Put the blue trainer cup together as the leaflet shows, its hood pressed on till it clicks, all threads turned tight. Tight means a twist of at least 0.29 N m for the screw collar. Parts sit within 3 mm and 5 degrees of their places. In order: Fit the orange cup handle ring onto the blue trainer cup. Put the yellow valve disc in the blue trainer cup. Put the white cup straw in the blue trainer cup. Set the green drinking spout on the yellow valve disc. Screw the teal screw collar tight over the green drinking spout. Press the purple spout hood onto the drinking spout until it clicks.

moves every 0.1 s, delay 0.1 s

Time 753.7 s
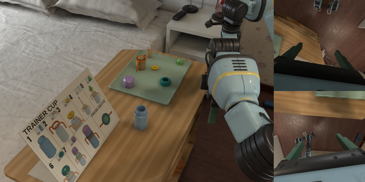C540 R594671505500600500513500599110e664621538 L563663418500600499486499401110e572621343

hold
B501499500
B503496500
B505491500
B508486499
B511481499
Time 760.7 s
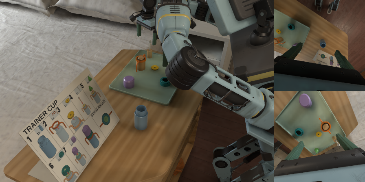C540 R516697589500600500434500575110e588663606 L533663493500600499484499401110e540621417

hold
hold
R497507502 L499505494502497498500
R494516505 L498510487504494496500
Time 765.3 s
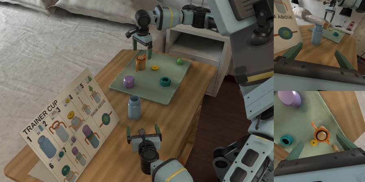C540 R509724594500600500434500575097e586672603 L511734467488519597599500512110e567705359

R499520503 L491501528
R500518500 L491501531
R500513500 L491500529
R500507500 L493500523
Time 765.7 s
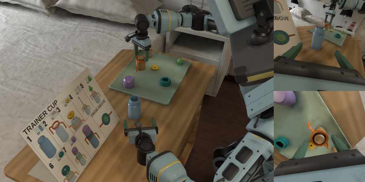C540 R509731595500600500434500575078e585675602 L507734479488519597599500512110e560708368

R500502500500500500478 L495500514
L498500507
hold
L500500501
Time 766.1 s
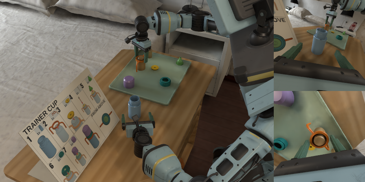C540 R509733595500600500434500575061e585676602 L505734484488519597599500512110e558708372

hold
hold
R500500500500500500492
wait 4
R500492500 L499503507
R500482499 L498506515500500500474
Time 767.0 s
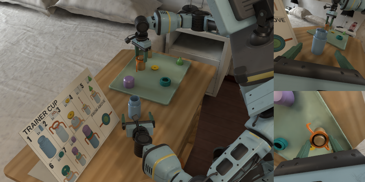C540 R509732595500600500434500575061e585675602 L505734484488519597599500512110e558708373

R499469497500503500500 L497509525
R499460493500507500500 L497510530
R499457483500509500500 L497509531
R498461472500511500500e491485496 L497507528
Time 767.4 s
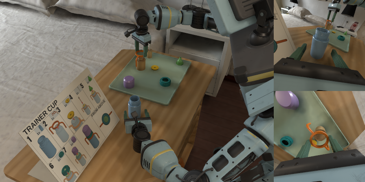C540 R508718593500600500439500579061e585670602 L503738496488519598599500512084e555712383

R496473460500512499500e488489492 L497505522
R495485452500513499500e486495489 L498503515
R496496448500514500500e484501487 L499502507
R495500446499515500500e482504484 L500500502500499499460
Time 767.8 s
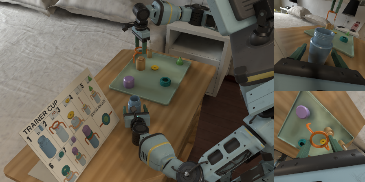C540 R507708575500600501455499589061e579667598 L502740504488519597599500512084e553713390

R495503445499516500500e480505481 L501500500500500499460
R495503446499516500500e479505479 L500500500500500500460
R495503446500516500500e479504477 L499500500500500501460
R496504445500516500500 L500501500500500500490
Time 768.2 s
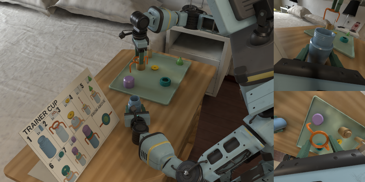C540 R506709552500600500477500597061e570669589 L502740504488519597599500512059e553713390

R495503445500516500500 L500501499500500500490
R495503446500516500500 L500501499500500500490
R495503446499515500500
R495503446499514501500e482501467
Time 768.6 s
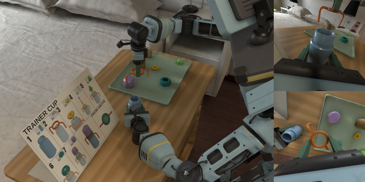C540 R504710528500600500501500600061e561671575 L502740504488519597599500512059e553713390

R495504447500513501500e483499465
R496504450500511500500
R497507458500509500500
R497511468500507500500
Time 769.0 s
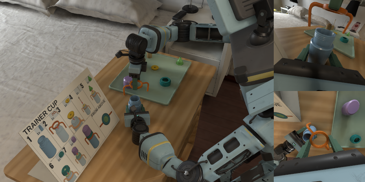C540 R503712506500600500519500598061e555672560 L502740504488519597599500512059e553713390

R498515483
R499515494
R499510499
R500504500
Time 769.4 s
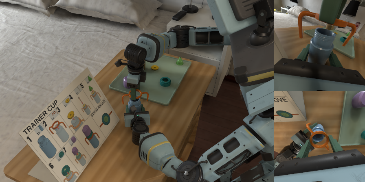C540 R503718500500600500523500597061e554675556 L502740504488519597599500512059e553713390

hold
hold
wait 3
R499503498502501508500
R499505497504501515500
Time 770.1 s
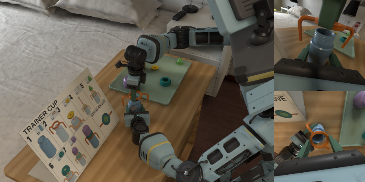C540 R503718500499600500524500597061e554675557 L502740504488519597599500512059e553713390

R500506497504500514500
R500505499502499510500
R499505500501500505500
R498504500
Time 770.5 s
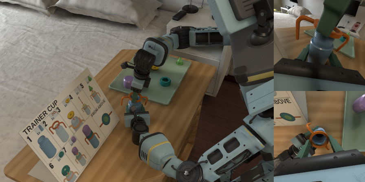C540 R503721499481598504524500597061e556677560 L502740504488519597599500512059e553713390

R498503500500500499500
R498503500499499497500
R499504501498500493500
R499506501497500490500
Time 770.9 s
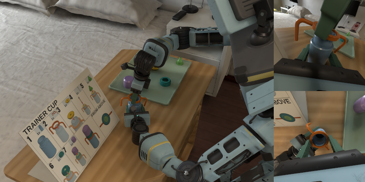C540 R502722499484599503523500597061e555677559 L502740504488519597599500512059e553713390

R500508500497500489500
R501509500498500490500
R501509500499500494500
R500509500e499500498
